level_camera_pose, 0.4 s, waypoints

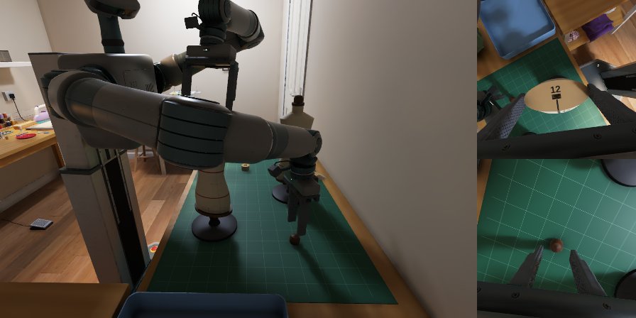R 166 460 566, 0 100 0, -21 1 98, 54. L -91 131 646, -12 96 -26, -93 -1 38, 122. Base. Camera 528, -1 40 92, 100 2 0
R541615392500600500479501598054 L477533412488596474407499538122 B500500500

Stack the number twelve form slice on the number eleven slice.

R541615392500600499479501598054 L477543412488596474407499538112
